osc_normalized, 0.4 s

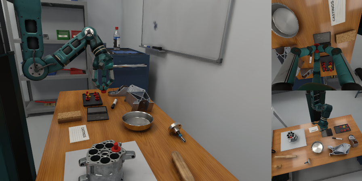R 326 44 177, -1 1 -100, -83 56 1, 6, tips 0 -11 151, 10 6 152, -9 5 151. Base. Camera 332 -762 427, 18 93 -31, 98 -17 3

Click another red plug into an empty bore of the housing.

[0.125, -0.691, -0.005, -0.010, 0.004, -0.576, 0.69, 0.000, 0.000, 0.000, 0.000, 0.000, 0.000, 0.000, 0.000, 0.000, 0.000, 0.000, 0.000]
